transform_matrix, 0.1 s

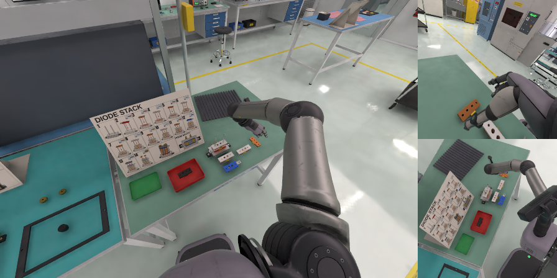R 513 -408 104, 25 -39 -89, -84 -54 0, 60, tips 12 -10 103, 13 88 104, 6 37 63, -9 34 55. Base. Head -18 52. Camera 122 -25 672, 58 -19 -79, -31 -95 0
matrix: 0.480 -0.841 0.251 0.513 -0.744 -0.542 -0.392 -0.408 0.465 0.001 -0.885 0.104; gripper: 0.060; thumb: 0.012 -0.010 0.103; index: 0.013 0.088 0.104; middle: 0.006 0.037 0.063; ring: -0.009 0.034 0.055
base: 0.000 0.000 0.000
head: -0.315 0.908

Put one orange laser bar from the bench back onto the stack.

matrix: 0.261 -0.955 0.142 0.517 -0.842 -0.298 -0.450 -0.423 0.472 -0.002 -0.881 0.101; thumb: 0.013 -0.010 0.103; index: 0.013 0.089 0.104
head: -0.314 0.905
